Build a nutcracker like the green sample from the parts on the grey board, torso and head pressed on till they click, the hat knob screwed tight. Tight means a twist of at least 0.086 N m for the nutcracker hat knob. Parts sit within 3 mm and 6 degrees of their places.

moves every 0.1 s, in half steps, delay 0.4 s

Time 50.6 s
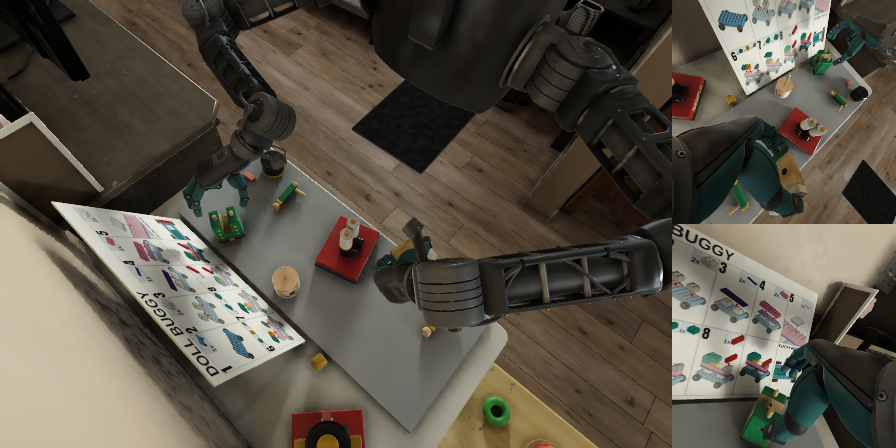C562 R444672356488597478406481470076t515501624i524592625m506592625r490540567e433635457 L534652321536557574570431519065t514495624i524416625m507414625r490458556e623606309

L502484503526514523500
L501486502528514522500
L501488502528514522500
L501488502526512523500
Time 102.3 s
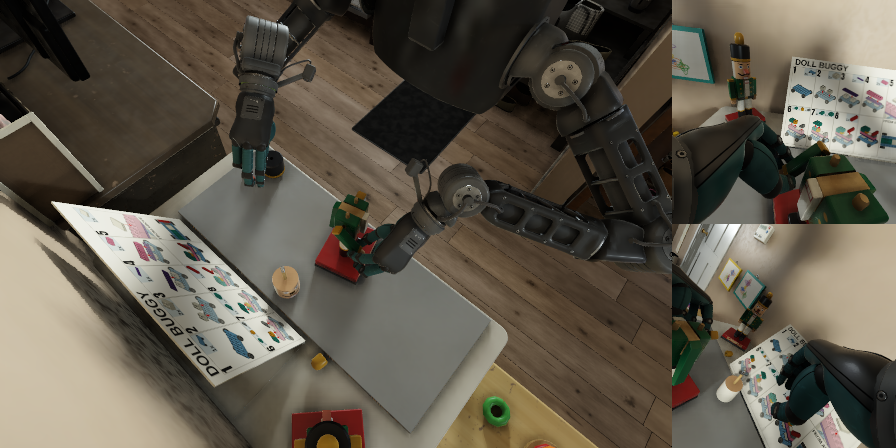C562 R468644357489594469491467406027t515526624i523567626m506568625r490541566e454670455 L515667328443578525536496593013t515470624i525443626m506441625r490457555e640646324

hold
Lt502490497i498506498m500504498
Lt500501500i500501500m500501500
Lt500502500i500498500m500498500
Lt500503500i500496500m500495500
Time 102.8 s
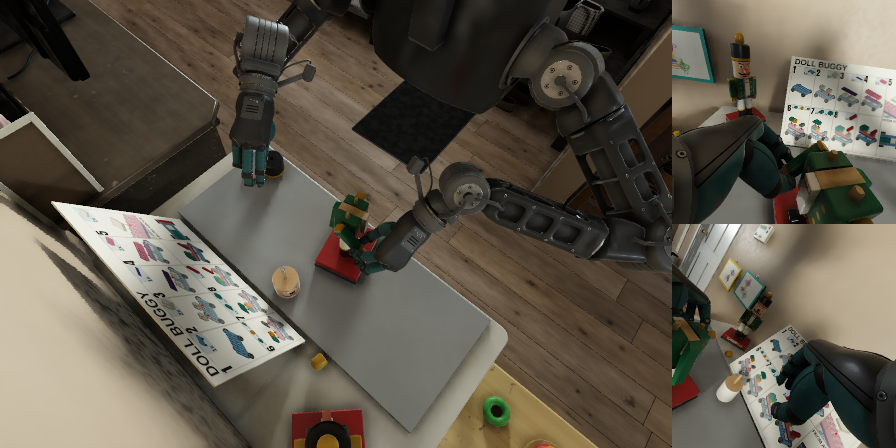C562 R468644357489594469491467406027t515526624i523567626m506568625r490541566e454670455 L516667329443578525536496593013t515470624i525443626m506441625r490457555e641646324

Lt500506500i500486500m500491500r500501503
Lt500505500i499489499m500494500r500501505
Lt500501500i499494499r500501506
Lt500498500i499500499r500501506
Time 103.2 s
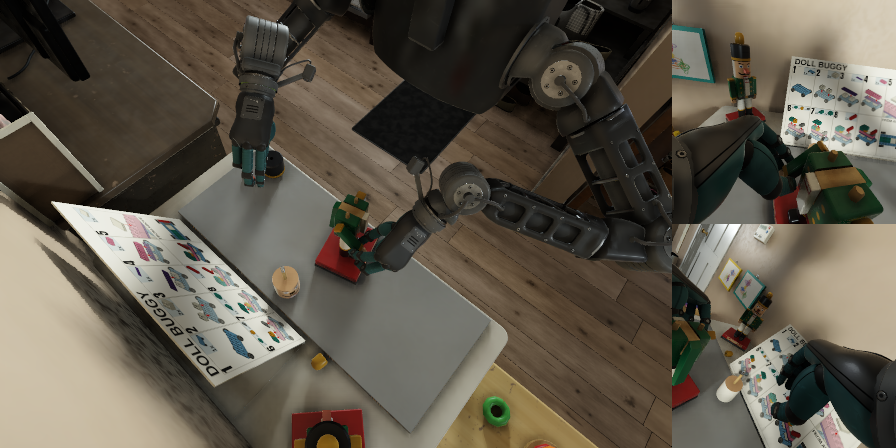C562 R468644357489594469491467406027t515526624i523567626m506568625r490541566e454670455 L516667329443578525536496593017t515472625i525441627m506439625r490457555e641646324

Lr500501505
Li500501500r500501504
Li500501500
hold
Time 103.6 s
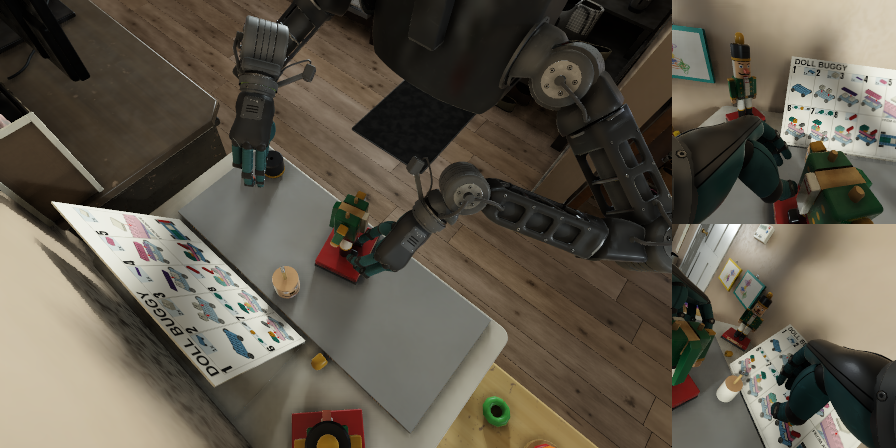C562 R468644357489594469491467406027t515526624i523567626m506568625r490541566e454670455 L516667329443578525536496593030t515476624i524431626m506433625r490459561e641646324

hold
L498500497506506498500
L496500491512510496500
L492496481517516496500
L488492476520520493500
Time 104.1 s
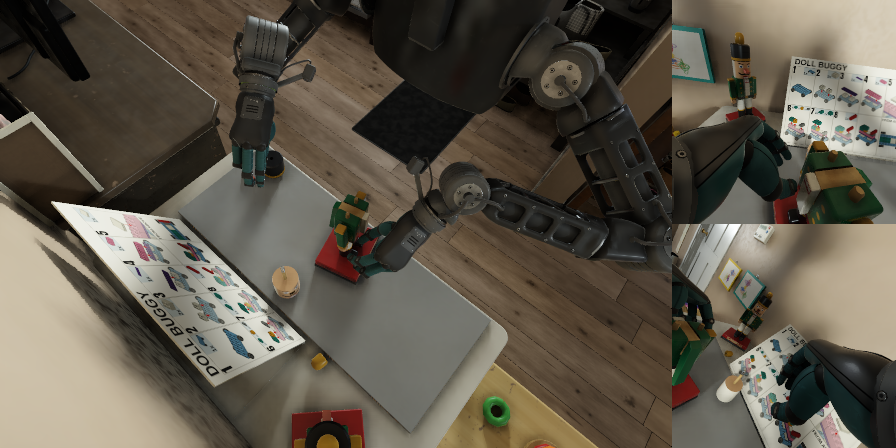C562 R468644357489594469491467406027t515526624i523567626m506568625r490541566e454670455 L516667329443578525536496593027t515475625i524432626m506433625r490460566e641646324

L485488471523522491500
L481482469526522492500
L475480471526522492500
L470480477526524492500
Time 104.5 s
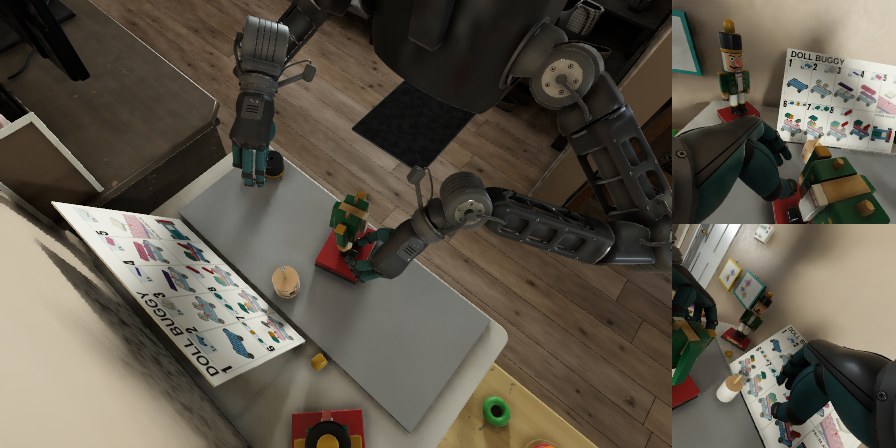C562 R468644357489594469491467406027t515526624i523567626m506568625r490541566e454670455 L515666327448577537544487589027t515475625i524432626m506432625r490460566e640644323

L465482488527524493500
L462486497524522493500
L464492508520518493500
L467496516517516496500
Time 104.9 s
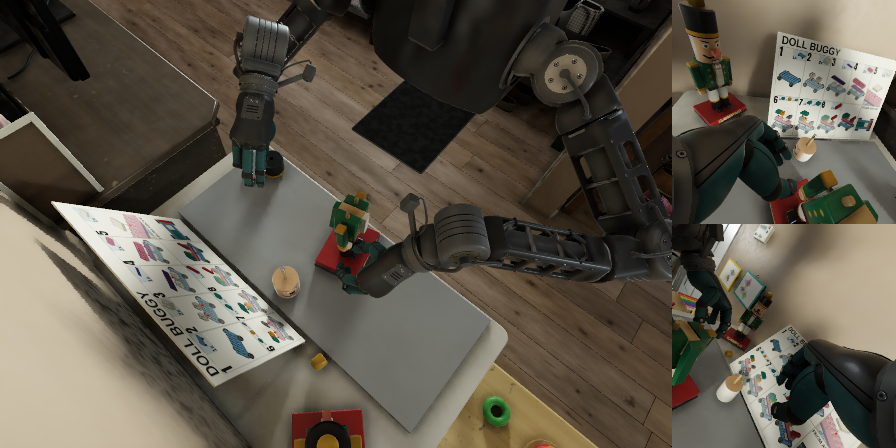C562 R468644357489594469491467406027t515526624i523567626m506568625r490541566e454670455 L511662322461571558556468577027t515475625i524432626m506432625r490460566e633644320

L474502516512512496500
L482502513508508497500
L490502507
hold
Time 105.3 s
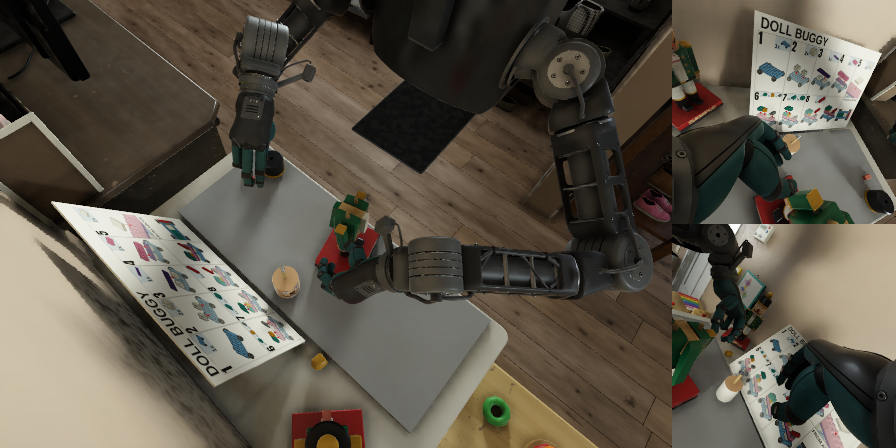C562 R468644357489594469491467406027t515526624i523567626m506568625r490541566e454670455 L503659322474561575564453561027t515475625i524432626m506432625r490460566e619648316

hold
hold
hold
L501500502
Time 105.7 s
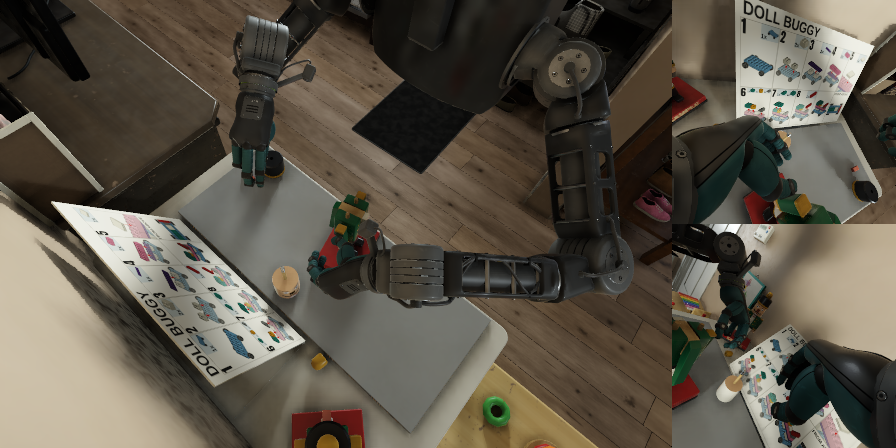C562 R468644357489594469491467406027t515526624i523567626m506568625r490541566e454670455 L500660325479557579567449555027t515475625i524432626m506432625r490460566e612649316

L502502503
L503504505
L503504505
L502502506
L503500505
L503498505
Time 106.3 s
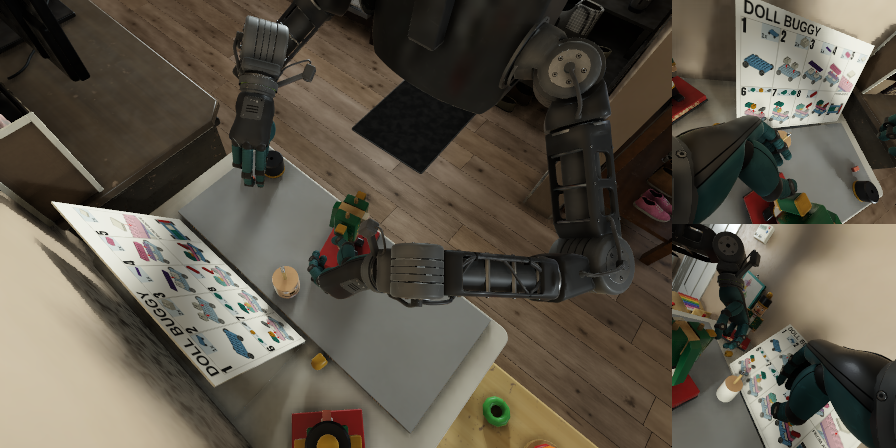C562 R468644357489594469491467406027t515526624i523567626m506568625r490541566e454670455 L501660325479558579567449555027t515475625i524432626m506432625r490460566e612650316

L502498503
L502498503
hold
L502500503
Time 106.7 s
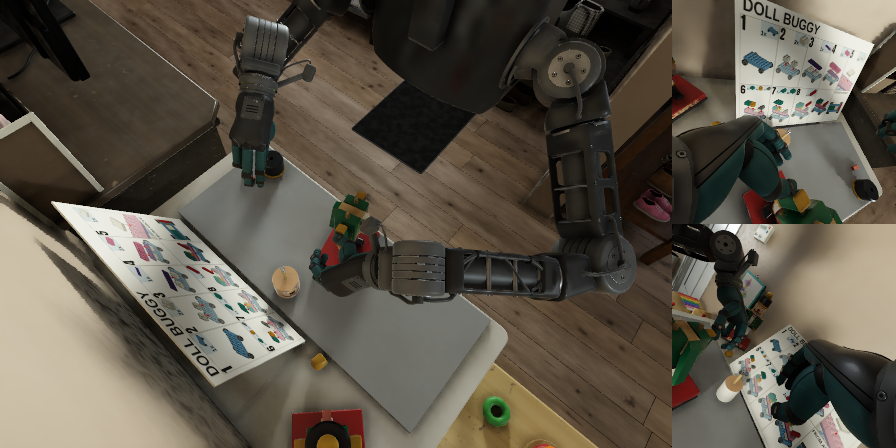C562 R468644357489594469491467406027t515526624i523567626m506568625r490541566e454670455 L501660326479558579567449555027t515474625i524432626m506432625r490460566e613650316

hold
L501500504t500501500
hold
L500500500
